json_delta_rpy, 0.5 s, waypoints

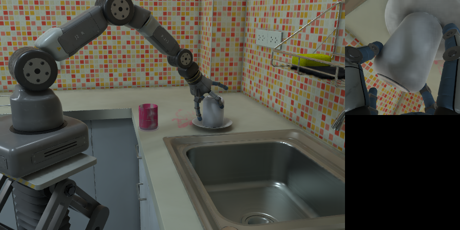R 582 -236 970, 60 -25 -76, 39 92 0, 72, tips 0 -45 123, 76 0 122, 0 40 123, -77 0 122. Camera -500 -793 1287, 79 54 -29, 56 -83 1

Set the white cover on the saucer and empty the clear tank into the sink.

{"arm": {"position": {"x": -0.1, "y": 0.7, "z": -4.4}, "rotation": {"roll": 0.4, "pitch": 0.3, "yaw": 0.5}, "grip": 0.45, "thumb": {"thumb_x": 0.0, "thumb_y": 15.8, "thumb_z": -2.7}, "index": {"index_x": -0.3, "index_y": 0.0, "index_z": 0.1}, "middle": {"middle_x": 0.0, "middle_y": -22.4, "middle_z": -5.2}, "ring": {"ring_x": 0.3, "ring_y": 0.0, "ring_z": 0.2}}}
